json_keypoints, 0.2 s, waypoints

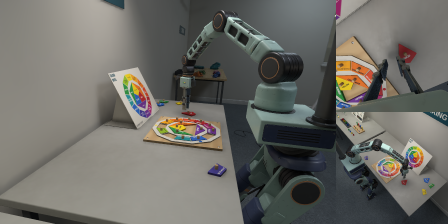R 403 -485 72, 0 0 -100, -28 -96 0, 32. Base. Camera 260 827 427, 18 -94 -29, -98 -20 4
{"arm": {"points": [403.8, -485.2, 192.1, 410.6, -460.0, 72.2, 396.3, -509.5, 72.1]}, "base": [0.0, 0.0, 0.000]}

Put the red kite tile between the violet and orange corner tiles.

{"arm": {"points": [395.2, -519.6, 187.0, 397.1, -495.0, 66.9, 393.7, -545.7, 67.2]}, "base": [0.3, 0.6, 0.000]}
